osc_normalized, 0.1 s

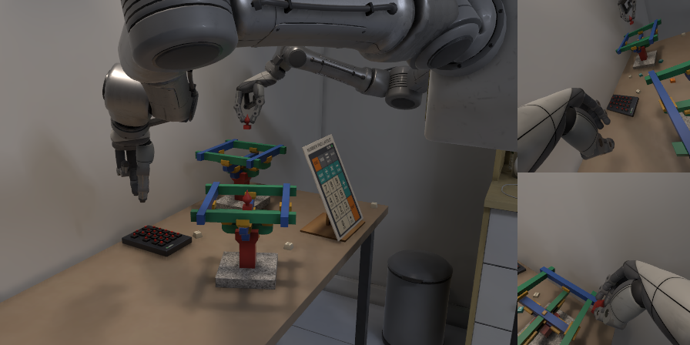R 735 -205 1015, -5 25 -97, 98 21 0, 9, tips 16 35 134, 26 62 135, 7 60 135, -11 45 61. L 574 355 979, 0 0 -100, -82 57 0, 25, tips 15 -30 134, 25 -71 135, 7 -71 135, -11 -43 71. Base. Camera -129 960 1288, 55 -78 -29, -82 -58 0

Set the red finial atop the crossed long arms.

[-0.066, 0.129, -0.005, -0.006, -0.012, -0.028, 1.00, -0.006, 0.001, 0.000, 0.000, 0.000, 0.000, 0.000, 0.000, 0.000, 0.000, 0.011, -0.004, 0.000, 0.002, -0.001, 0.000, 0.000, 0.000, 0.51, 0.000, 0.000, 0.000, 0.000, 0.000, 0.000, 0.000, 0.000, 0.000, 0.000, 0.000, 0.000, 0.000, 0.000, 0.000]
